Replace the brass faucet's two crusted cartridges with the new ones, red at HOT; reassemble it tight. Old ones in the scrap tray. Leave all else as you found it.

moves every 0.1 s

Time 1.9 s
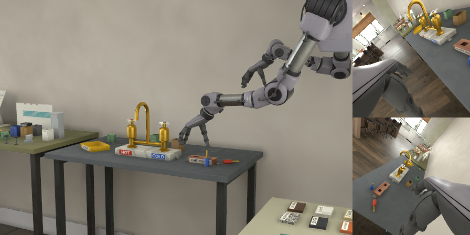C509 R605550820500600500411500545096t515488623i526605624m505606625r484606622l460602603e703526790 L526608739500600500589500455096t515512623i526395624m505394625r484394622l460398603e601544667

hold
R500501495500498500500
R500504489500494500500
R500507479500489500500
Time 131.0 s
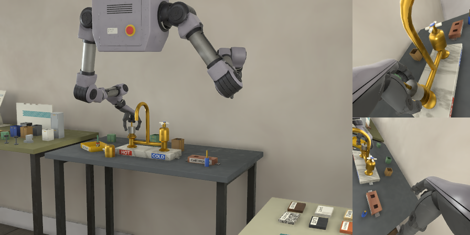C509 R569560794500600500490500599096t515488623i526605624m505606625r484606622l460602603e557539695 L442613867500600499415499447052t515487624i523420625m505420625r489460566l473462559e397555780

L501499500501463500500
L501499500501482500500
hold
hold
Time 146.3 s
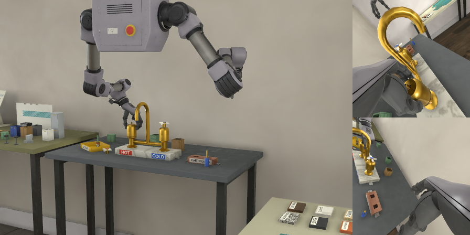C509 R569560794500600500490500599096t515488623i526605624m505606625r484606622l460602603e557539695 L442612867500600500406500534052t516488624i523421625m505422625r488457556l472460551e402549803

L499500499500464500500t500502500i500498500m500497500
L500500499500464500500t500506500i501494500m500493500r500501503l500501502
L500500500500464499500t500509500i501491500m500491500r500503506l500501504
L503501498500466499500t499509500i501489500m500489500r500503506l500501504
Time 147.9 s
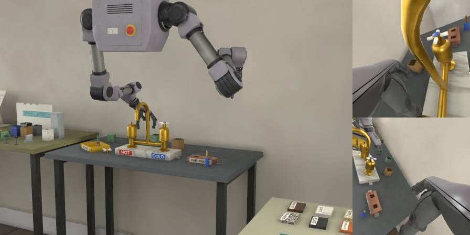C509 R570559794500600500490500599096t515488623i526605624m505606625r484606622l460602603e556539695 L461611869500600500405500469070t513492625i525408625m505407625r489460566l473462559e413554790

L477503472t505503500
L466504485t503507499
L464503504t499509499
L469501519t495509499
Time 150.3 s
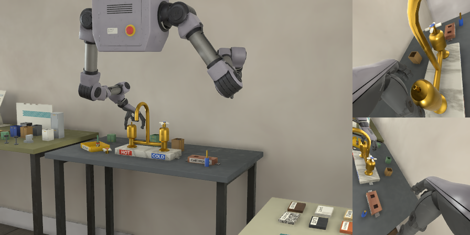C509 R569560794500600500490500599096t515488623i526605624m505606625r484606622l460602603e556539695 L446612874500600500405500469078t515500624i525408625m505407625r489460566l473462559e399553792

L513500515
L516500511
L518499506t500498501
L519500502
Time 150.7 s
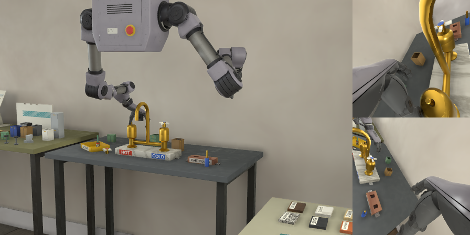C509 R569560794500600500490500599096t515488623i526605624m505606625r484606622l460602603e556539695 L452612879500600500405500469079t513501624i525408625m505407625r489460566l473462559e406552797

L520500497
L519500492t502497501
L516501486
L512501483t503499500
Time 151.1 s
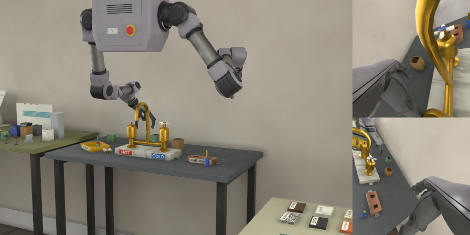C509 R569560794500600500490500599096t515488623i526605624m505606625r484606622l460602603e556539695 L460612875500600500405500469075t513497625i525408625m505407625r489460566l473462559e413553795

L506501480t504500500
L501501478t504501499
L495502479t503503499
L491502481t502505499
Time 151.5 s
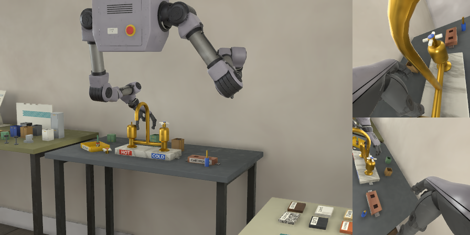C509 R569560794500600500490500599096t515488623i526605624m505606625r484606622l460602603e556539695 L461612868500600500405500469073t517495625i525408625m505407625r489460566l473462559e413555787

L486501484t500506499
L482501488t499506500
L480501494t498506500
L477500500t498504500
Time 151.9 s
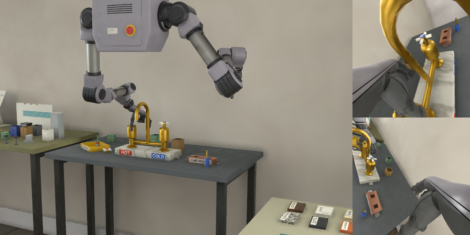C509 R569560794500600500490500599096t515488623i526605624m505606625r484606622l460602603e557539695 L453612862500600500405500469079t517501624i525408625m505407625r489460566l473462559e406556781

L471499508t498501500
L465500515500497500500
L477500512500484500500t498498500
L493500504500470500500t499498500
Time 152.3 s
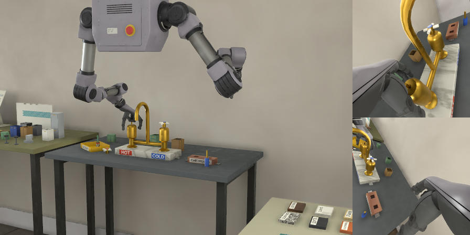C509 R569560794500600500490500599096t515488623i526605624m505606625r484606622l460602603e557539695 L442612867500600500411500454079t515501624i525408625m505407625r489460566l473462559e395554783

L501501498500463500500t500498500
L501500499500464500500
L501499500501478500500t500499500
L501499500501492500500
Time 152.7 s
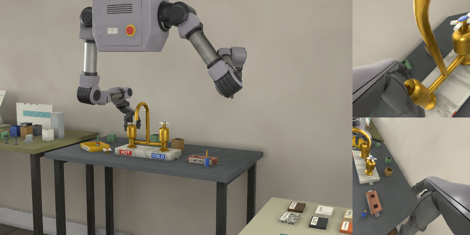C509 R569560794500600500490500599096t515488623i526605624m505606625r484606622l460602603e556539695 L442612867500600500437500422077t515499624i525408625m505407625r489460566l473462559e401556773

hold
hold
Lt500498500i500502500m500502500
L501500500t500495500i500505500m500505500
Lm500505500
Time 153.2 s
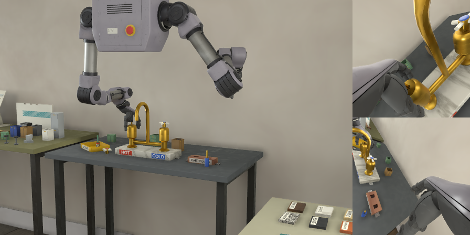C509 R569560794500600500490500599096t515488623i526605624m505606625r484606622l460602603e556539695 L442612867500600500437500422075t515498624i525409625m505408625r489460566l473462559e402556772

Lt500495500i500505500m500505500
Lt500495500i500505500m500505500
Lt500495500i500505500m500505500
Lt500496500i500505500m500505500
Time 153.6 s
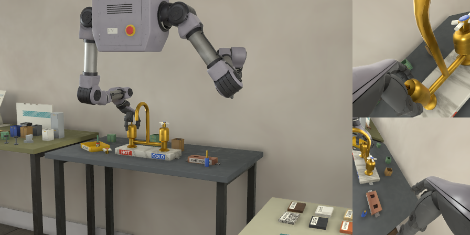C509 R569560794500600500490500599096t515488623i526605624m505606625r484606622l460602603e556539695 L442612867500600500437500422060t515491624i524416625m505416625r489460566l473462559e402556772

Lt500496500i500505500m500505500
Lt500496500i500505500m500505500
Lt500496500i500505500m500505500
Lt500501500i500505500m500505500
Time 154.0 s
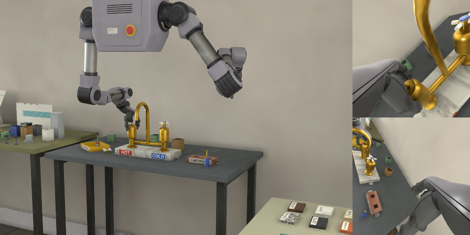C509 R569560794500600500490500599096t515488623i526605624m505606625r484606622l460602603e556539695 L442612867500600500437500422051t515488624i523422625m505422625r489460566l473462559e402556772

Lt500499500i500501500m500500501
Lt501482498i499508499m500507498r500500499l500500499
Lt503463491i499516497m500515495r500500497l500500497
Lt504453484i498523494m500522492
Lr500500497
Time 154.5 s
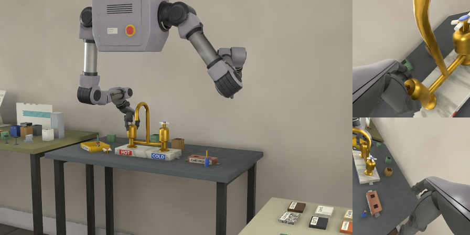C509 R569560794500600500490500599096t515488623i526605624m505606625r484606622l460602603e556539695 L442612867500600500437500422047t514485624i523423625m505423625r489460564l473462557e402556772

L500500501500503500500t505454483i498526493m500524491r500500497l500500498
L500500501500520500500t506454483l500500498
L500500501500538500500m500524492r500500497l500500498
L500500500500547500500l500499498
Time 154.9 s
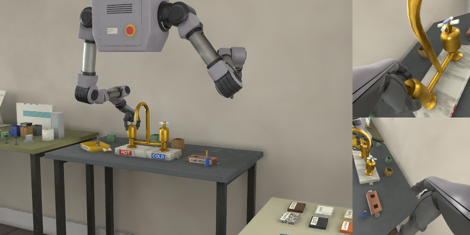C509 R569560794500600500490500599096t515488623i526605624m505606625r484606622l460602603e557539695 L442612867500600500418500443047t516485624i523423625m505424625r489460560l473462555e397555778

L501500500500546500500m500523492r500499497l500499498
L501500500500530499500
L501500499499512499500t500453482r500499498l500499498
Lt495453483m500520493r500499498
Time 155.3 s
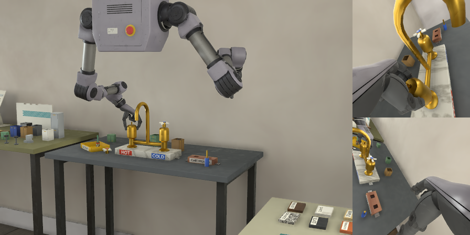C509 R569560794500600500490500599096t515488623i526605624m505606625r484606622l460602603e557539695 L442612868500600500402500482046t523485624i523423625m505426625r488459557l473461552e395553790

hold
Lt497464490i499520496m500515495
Lt497487498i500507499m500505498r500500501
Lt500501500i500499500m500499500
hold
L500500497i500499500
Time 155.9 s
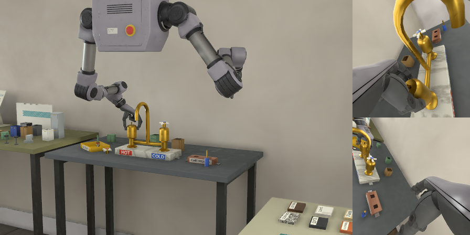C509 R569560794500600500490500599096t515488623i526605624m505606625r484606622l460602603e557539695 L443612867500600500401500483051t523488625i523422625m505424625r488458557l472461551e395553790

Lt500499500i500499500m500500499
Lt500501500i500497500m500498500
Lt498505500i501494500m500494500r500501503l500501503
Lt494507499i501491500m500490500r500501505l500501504
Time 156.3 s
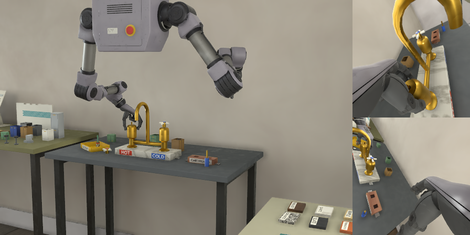C509 R569560794500600500490500599096t515488623i526605624m505606625r484606622l460602603e557539695 L442612867500600500401500484055t523490625i524418625m505421625r488459558l472461552e395553790

Lt494508500i501490500m500488500r500501506l500501505
Lt495504500m500493500r500501505l500501505
Lt497501500i500498500r500501504
L500499500i500501500
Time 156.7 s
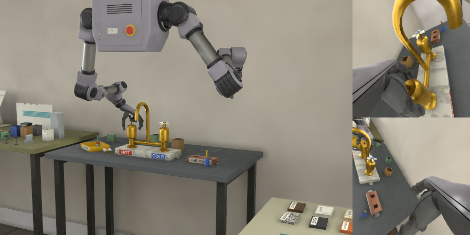C509 R569560794500600500490500599096t515488623i526605624m505606625r484606622l460602603e556539695 L442612867500600500401500484072t516496624i525409625m505410625r489460565l473462558e395553790

L500494500i500502500l500500501
L500487500
L500476500
L500469500
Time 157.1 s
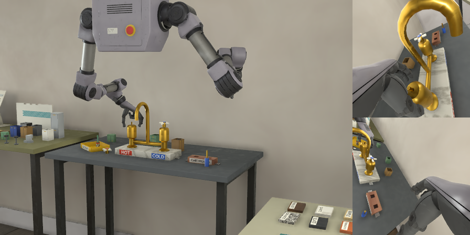C509 R569560794500600500490500599096t515488623i526605624m505606625r484606622l460602603e557539695 L442608867500600500401500484070t516496624i524411625m505410625r489460566l473462559e393553790

L500474500
L500482500
L500491500
hold
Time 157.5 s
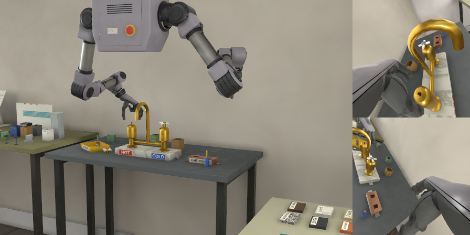C509 R569560794500600500490500599096t515488623i526605624m505606625r484606622l460602603e557539695 L442598867500600500401500484070t516496624i524411625m505410625r489460566l473462559e390552790

L500500500
hold
hold
Lt499502500i500498500m500506499
Lt500507501i501493501m500526490
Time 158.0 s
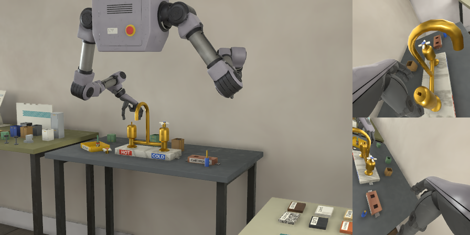C509 R569560794500600500490500599096t515488623i526605624m505606625r484606622l460602603e556539695 L442598867500600500401500484070t515497624i524409626m505414624r489460566l473462559e390552790

Lt499512500i501488500m500539472
Lt500513499i501488499m500536458
Lt500509498m500520465
hold
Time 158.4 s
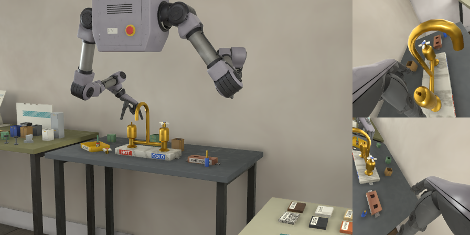C509 R569560794500600500490500599096t515488623i526605624m505606625r484606622l460602603e556539695 L442598867500600500401500484070t515510624i526396625m505455584r489460566l473462559e390552790

Li500499500m500502493
Lm500500495
Lt500501500m500500496
hold
Lm500500499
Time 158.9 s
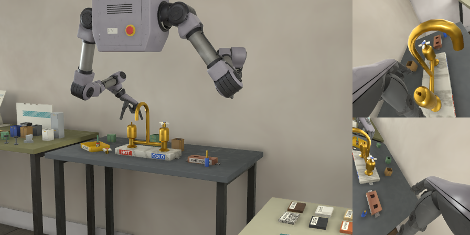C509 R569560794500600500490500599096t515488623i526605624m505606625r484606622l460602603e556539695 L442598867500600500401500484071t515513623i526396625m505457575r489460566l473462559e390552790

hold
L498501498t500497501i499504501
L493502495500499500500t500493502i499507501
L484505491500497500500t500490501i499509500
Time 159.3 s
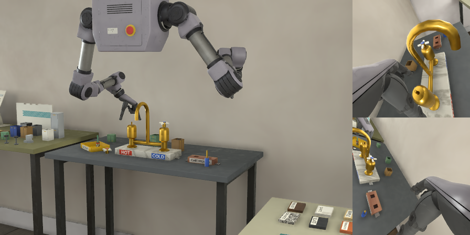C509 R569560794500600500490500599096t515488623i526605624m505606625r484606622l460602603e557539695 L440598865500600500401500483063t515508624i525405627m505457574r489460566l473462559e389552789

L473508485500495500500t500489501i499506499
L464511481501493499500t500489500
L459514480501492499500t500490500i500504499
L458516486500491499500t500490500i499507500
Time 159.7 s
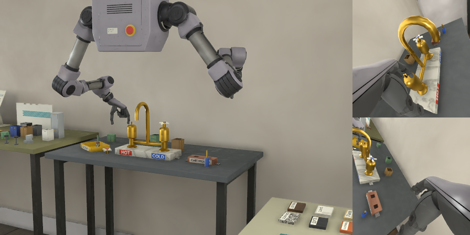C509 R569560794500600500490500599096t515488623i526605624m505606625r484606622l460602603e557539695 L425603858501600501404501472046t515494625i524411626m505457574r489460566l473462559e371547781

L457518495500491499500t500490500i499509500
L461520508500491499500t500491500i499510500
L470523521501492499500t500491500i499510500
L480530525501492499500t500492500i499511500
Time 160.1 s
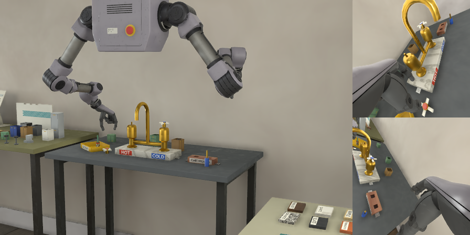C509 R569560794500600500490500599096t515488623i526605624m505606625r484606622l460602603e557539695 L409613863503600501408503460028t515483625i523423626m505457574r489460566l473462559e360540781

L487538521501492499500t500493500i499506500
L492543512500492499500t500499500i500505500
L496543506500492500500t500497500
L499535503501494500500t500497499i499505499
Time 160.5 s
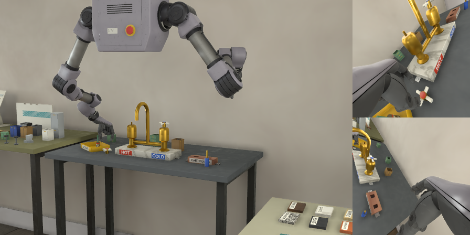C509 R569560794500600500490500599096t515488623i526605624m505606625r484606622l460602603e556539695 L406631868504600502414504450020t515478625i523430626m505457574r489460566l473462559e370545786

L500525501t500498500i500501500
L500513500t500499500
L500505500
hold
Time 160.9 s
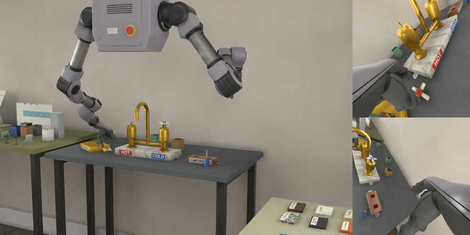C509 R569560794500600500490500599096t515488623i526605624m505606625r484606622l460602603e556539695 L406636868504600502414505449018t515477625i522431626m505457574r489460566l473462559e375547788

hold
hold
L501504499
L501509498
L501514499
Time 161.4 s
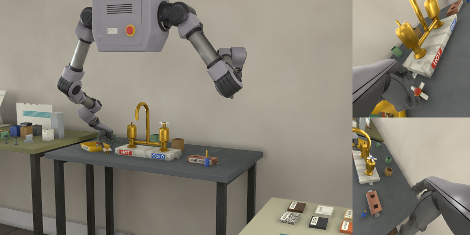C509 R569560794500600500490500599096t515488623i526605624m505606625r484606622l460602603e556539695 L406638868504600502414505449018t515477625i522431626m505457574r489460566l473462559e376547788

L500517500
L500515501
L500511500
L500506499
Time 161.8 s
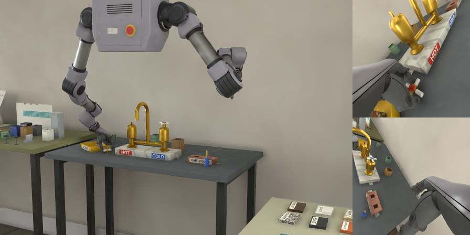C509 R569560794500600500490500599096t515488623i526605624m505606625r484606622l460602603e556539695 L406644868504600502414505449018t515477625i522431626m505457574r489460566l473462559e380548792

hold
hold
hold
Lt500496500i500505500
Lt500494500i499506500
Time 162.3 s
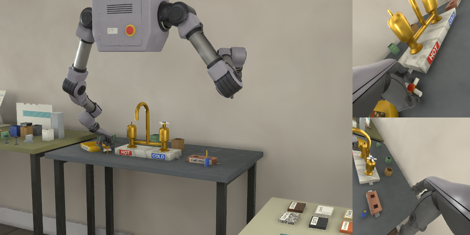C509 R569560794500600500490500599096t515488623i526605624m505606625r484606622l460602603e556539695 L407645867504600502414505449015t515475625i522433626m505457574r489460566l473462559e380548792

Lt500494500i499507500
Lt500495500i499507500
Lt500495500i499507500
Lt500499499i500504499
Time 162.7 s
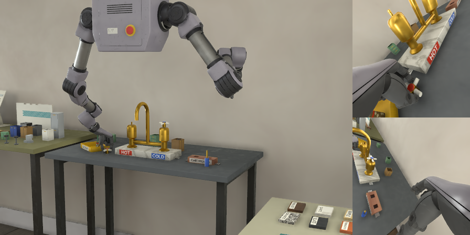C509 R569560794500600500490500599096t515488623i526605624m505606625r484606622l460602603e556539695 L407644867504600502414505449008t515470625i522439627m505457574r489460566l473462559e380548792

Lt501489496i499513495m500500498r500499499l500500499
L500500500t502478492i498522490m500500497r500500497l500500497
Lt504471488i498527486m500500497
Lt505472489i498526487m500500497r500500497
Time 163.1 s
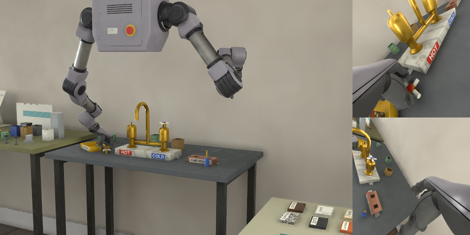C509 R569560794500600500490500599096t515488623i526605624m505606625r484606622l460602603e557539695 L407645867504600502414505449005t512468623i521441625m505457571r489460563l473462556e380548792

L500496501i498526487m500500497r500500497l500500498
L500490501t507473490m500500497l500500498
L499480501m500500497r500500497l500500498
L500469500t508473490m500500497l500499498
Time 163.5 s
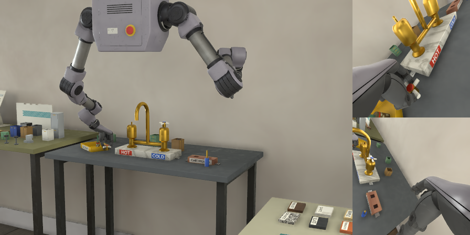C509 R569560794500600500490500599096t515488623i526605624m505606625r484606622l460602603e557539695 L407638868504600502414505449005t512468624i521441625m505456568r489460559l473462554e377548789

L504460501m500500497r500499497l500499498
L509454501
L515453502m500500497r500499498l500499498
L522454503
